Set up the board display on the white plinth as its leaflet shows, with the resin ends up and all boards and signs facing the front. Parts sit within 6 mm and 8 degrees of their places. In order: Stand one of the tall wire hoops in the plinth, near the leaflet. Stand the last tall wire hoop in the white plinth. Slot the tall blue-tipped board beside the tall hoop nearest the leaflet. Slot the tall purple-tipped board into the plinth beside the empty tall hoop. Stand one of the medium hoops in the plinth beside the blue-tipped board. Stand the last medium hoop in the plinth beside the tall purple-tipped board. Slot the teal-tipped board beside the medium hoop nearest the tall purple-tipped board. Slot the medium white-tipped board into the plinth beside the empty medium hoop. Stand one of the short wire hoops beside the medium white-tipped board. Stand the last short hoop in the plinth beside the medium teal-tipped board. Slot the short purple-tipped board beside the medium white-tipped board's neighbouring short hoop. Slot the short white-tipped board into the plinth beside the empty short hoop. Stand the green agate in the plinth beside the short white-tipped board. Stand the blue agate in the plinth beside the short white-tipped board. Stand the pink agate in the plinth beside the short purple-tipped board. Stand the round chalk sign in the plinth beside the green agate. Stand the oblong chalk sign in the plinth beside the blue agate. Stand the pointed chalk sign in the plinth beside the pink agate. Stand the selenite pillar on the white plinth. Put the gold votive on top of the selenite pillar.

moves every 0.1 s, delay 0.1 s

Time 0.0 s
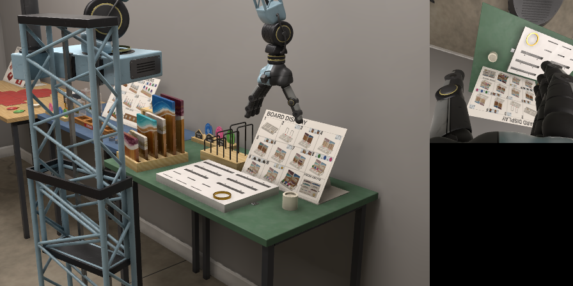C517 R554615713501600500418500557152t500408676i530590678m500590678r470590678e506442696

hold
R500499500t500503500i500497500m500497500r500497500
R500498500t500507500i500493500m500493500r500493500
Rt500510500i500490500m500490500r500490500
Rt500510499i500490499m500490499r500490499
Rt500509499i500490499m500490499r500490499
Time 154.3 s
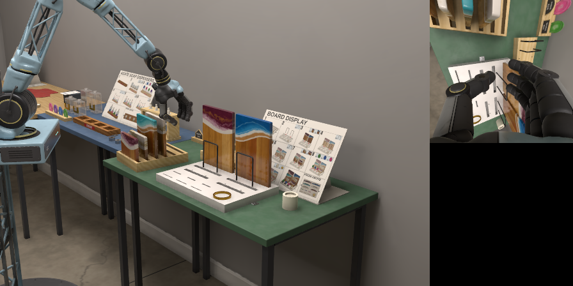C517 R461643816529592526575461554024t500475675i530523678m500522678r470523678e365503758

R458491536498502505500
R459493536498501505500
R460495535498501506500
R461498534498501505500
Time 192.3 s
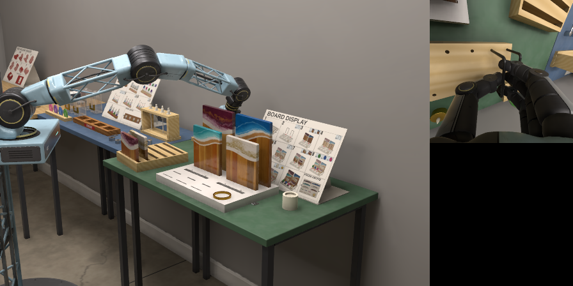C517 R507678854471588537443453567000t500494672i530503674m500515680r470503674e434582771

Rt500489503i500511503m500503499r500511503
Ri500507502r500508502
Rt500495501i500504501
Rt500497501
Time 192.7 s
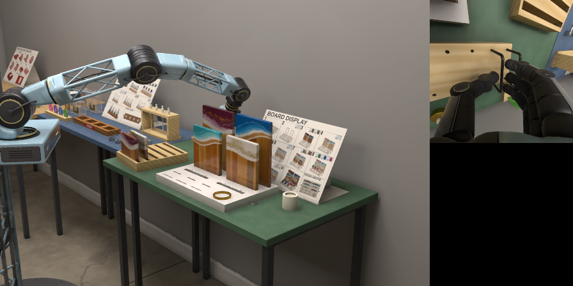C517 R507678854471588537443453567014t500482675i530516677m500519678r470516677e434582771

Rm500499500
hold
hold
R500498499
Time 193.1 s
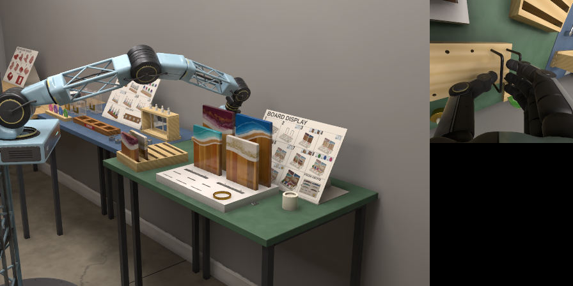C517 R507678854471588537443453567016t500479676i530518678m500519678r470518678e434582771

R501496499
R501496499
hold
hold
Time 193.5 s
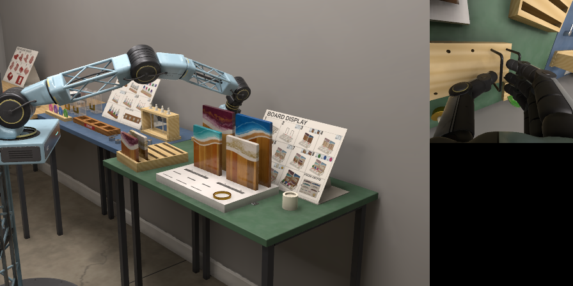C517 R507677854471588537443453567016t500479676i530518678m500518678r470518678e433581771

Rt500502500i500499501m500498500r500499501
Rt500505500i500496501m500495500r500496501
Rm500495500r500496500
Rt500505500i500494500m500495500r500494500
Rt500505500i500494500m500495500r500494500
Rt500505500i500494499m500495500r500495500
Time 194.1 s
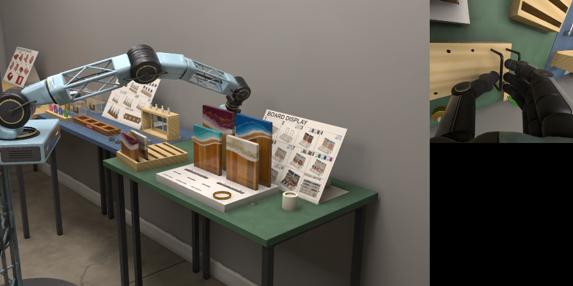C517 R507677854471588537443453567006t500484676i530514679m500513678r470514678e433581771

Rt500501500i500498500m500499500r500498500
Rt500508497i500495498m500496498r500496498
Rt500515492i500492496m500492496r500492496
Rt500521489i500488495m500489495r500489495
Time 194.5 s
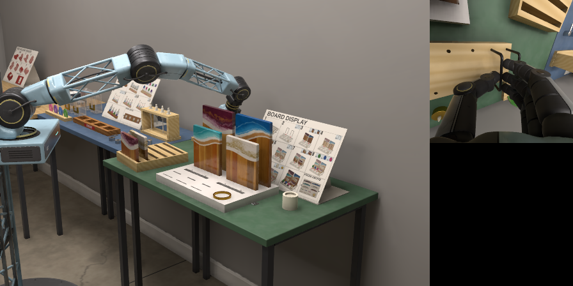C517 R507677854471588537443453567002t500486676i530511679m500511678r470511678e433581771

Ri500489495
Ri500488495r500489495
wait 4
R500491500
R500481500
R500473499
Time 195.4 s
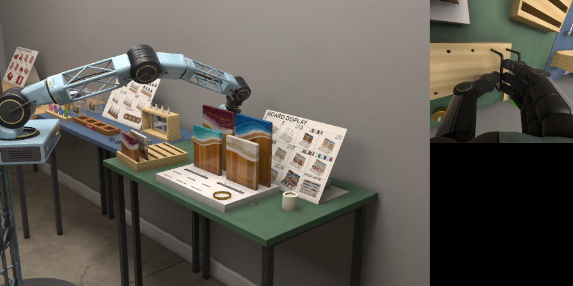C517 R507676854471588537443453567000t500487675i530510678m500510678r470510678e433581771

R500471499
R500467500500500501500
R500461501
R498454501500502500500
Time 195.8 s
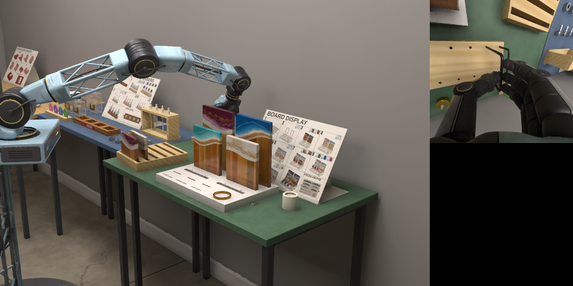C517 R507664854471588537443453568000t500487675i530510678m500510678r470510678e431575770

R495450500500505500500
R492447497500507500500
R488449494500509501500
R483455490500510501500
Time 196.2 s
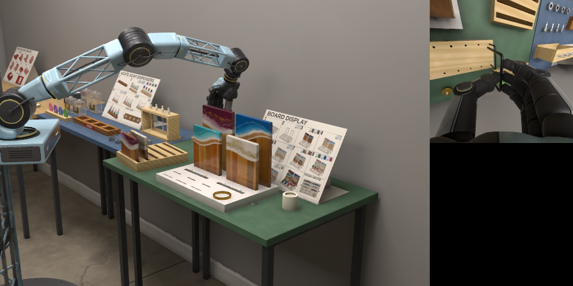C517 R505644853473588538447453571000t500487675i530510678m500510678r470510678e427563768

R477462486500510500500
R472470479500511500500
R467475474501511501500
R463481468501511501500
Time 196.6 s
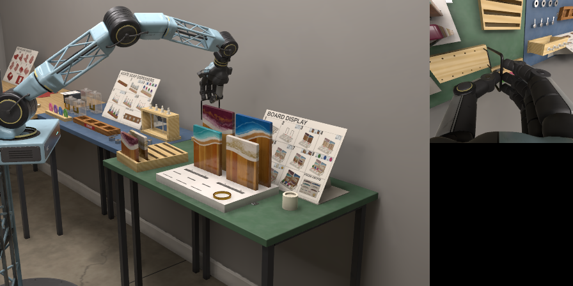C517 R496628848480588542459453578000t500487675i530510678m500510678r470510678e415543758

R461486465500512500500
R459492462500513500500
R459497460500513501500
R462503457500514501500
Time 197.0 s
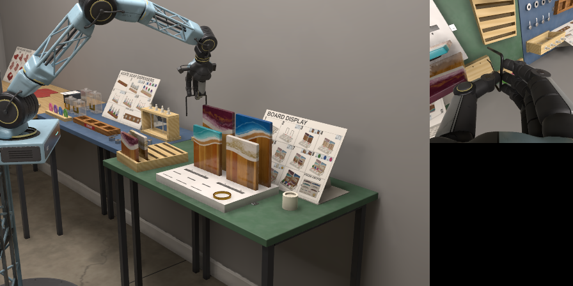C517 R480622834488588546474453584000t500487675i530510678m500510678r470510678e396522745

R465507456500515501500
R470512456500516501500e457475489
R476516454500516501500
R486519456500516501500
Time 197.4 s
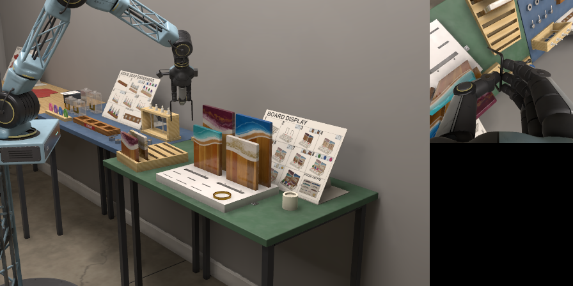C517 R466625816498588548493452587000t500487675i530510678m500510678r470510678e376509738

R496519459500516501500
R508519461499517501500
R517520461499517500500
R525519462500517500500
